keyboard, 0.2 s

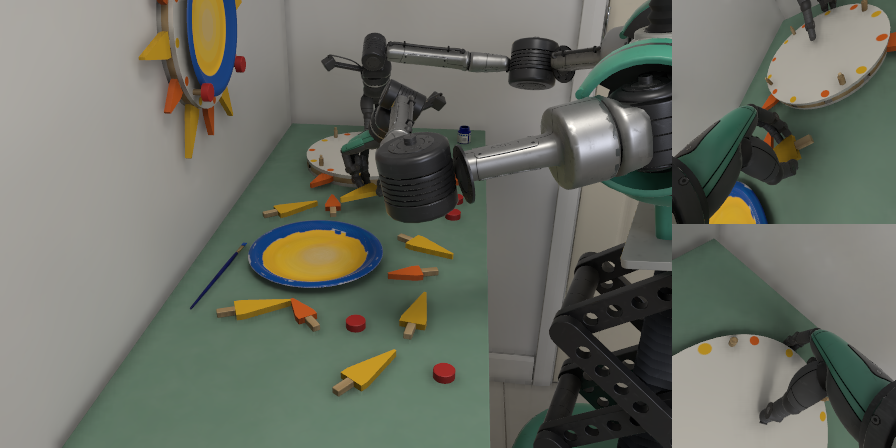R 69 568 1544, -3 98 -18, 17 19 97, 96, tips 16 -12 123, 23 106 124, 6 106 125, -10 40 66, -21 39 60. L 55 557 1235, 1 100 -1, 61 -1 -80, 32, tips 15 -23 124, 24 -70 125, 7 -69 125, -10 -42 56, -22 -41 51. Base. Camera 603, -1 46 89, 100 3 0

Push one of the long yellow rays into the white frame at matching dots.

L> a5 w5 q8 x15
